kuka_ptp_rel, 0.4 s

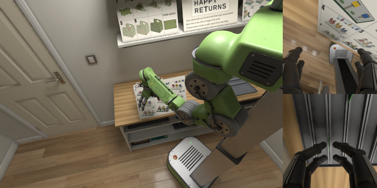R joints 49 17 24 54 142 116 -60, 405 -567 93, 0 1 -100, -89 46 0, 13, tips 19 -15 147, 18 15 146, -18 15 147, -18 -15 146. L joints 4 -43 84 68 56 -143 142, 404 219 219, 0 0 -100, 0 -100 0, 126, tips 18 74 147, 18 -74 147, -18 -74 147, -18 74 147. Torso joints 838. Base. Camera -68 560 932, 59 -36 -73, -60 -79 -10

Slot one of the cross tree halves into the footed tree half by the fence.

R: PTP_REL {A1 -0.27, A2 3.28, A3 -6.30, A4 -3.74, A5 5.04, A6 -10.07, A7 5.57}
R: GRIP(10.2)
R: SET_thumb({thumb_x 0.0, thumb_y 3.5, thumb_z 0.0})
R: SET_index({index_x 0.0, index_y -1.3, index_z 0.5})
R: SET_middle({middle_x 0.0, middle_y -3.4, middle_z -0.1})
R: SET_ring({ring_x 0.0, ring_y 2.0, ring_z 0.5})
L: PTP_REL {A1 0.02, A2 -0.11, A3 0.01, A4 0.12, A5 0.00, A6 0.01, A7 -0.02}
